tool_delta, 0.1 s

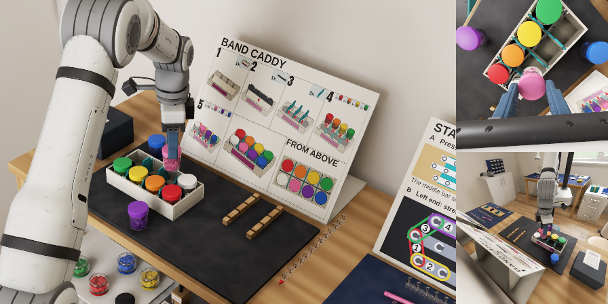R -79 825 1158, 0 100 0, -12 0 99, 41. Camera 954, 3 58 81, 100 -5 0

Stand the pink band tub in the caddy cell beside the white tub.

R503502501500500500490
